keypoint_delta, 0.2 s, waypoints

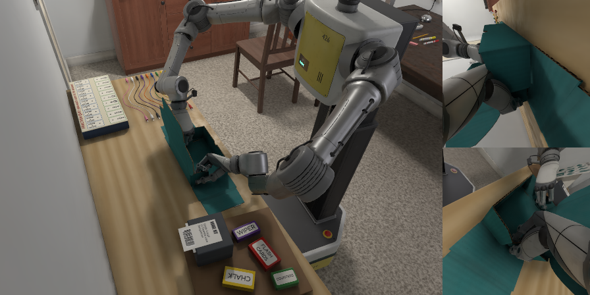R -131 892 964, -23 97 5, 49 16 -86, 0, tips 17 40 134, 25 54 134, 5 53 134, -11 47 60. L -59 881 753, -78 49 -39, 44 0 -90, 0, tips 17 -42 133, 25 -56 134, 9 -56 134, -11 -45 62. Base. Camera 911, 2 69 72, 100 -3 0

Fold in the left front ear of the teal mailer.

R500506501499500501499500501t513530486i498493497m500490494r500499500 L507516501494492500495492500t503475488i497511495m497510494r500499499 B500500500
